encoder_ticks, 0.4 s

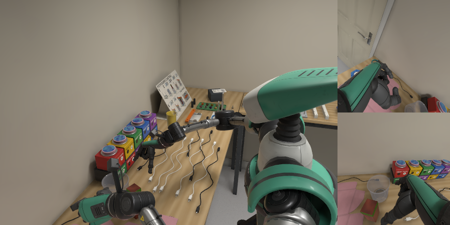R joints 61 46 -61 117 31 -82 105, 538 -106 215, 29 40 -87, 83 -56 2, 70, tips 15 -12 123, 15 101 125, 6 44 74, -10 41 66, -22 39 59. L joints 54 78 -41 121 58 -49 116, 546 245 356, 50 -73 -46, -76 -63 18, 15, tips 18 -26 107, 17 -68 107, 6 -43 74, -10 -40 67, -21 -39 60. Torso joints 346. Base. Camera 158 738 895, 26 -86 -43, -96 -27 -4
2738,2571,1353,3374,2403,1118,3241,70,15,-12,123,15,101,125,6,44,74,-10,41,66,-22,39,59,2665,2931,1577,3421,2711,1491,3362,15,18,-26,107,17,-68,107,6,-43,74,-10,-40,67,-21,-39,60,346,0,0,2048

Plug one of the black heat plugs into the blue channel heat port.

2738,2572,1353,3375,2404,1119,3241,70,15,-13,123,15,105,124,6,44,74,-10,41,65,-21,39,59,2665,2932,1577,3421,2711,1491,3363,15,18,-26,107,17,-68,107,6,-43,74,-10,-40,67,-21,-40,59,346,13,-102,2023
